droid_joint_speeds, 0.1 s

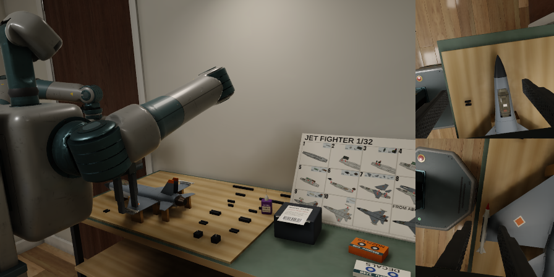R joints 105 6 -108 133 -90 69 35, 343 22 882, 1 0 -100, 100 -1 1, 45. L joints 124 59 -116 130 -75 82 -24, 454 300 990, 0 0 -100, 100 0 0, 128. Torso joints 648. Base. Camera -350 -816 1315, 80 57 -20, 57 -82 -6

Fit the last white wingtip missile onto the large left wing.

[-0.01, -0.01, 0.00, -0.01, 0.00, 0.00, 0.00, 0.37, 0.00, 0.00, 0.00, 0.00, 0.00, 0.00, 0.00, 0.00, 0.000, 0.000, 0.000, 0.00]
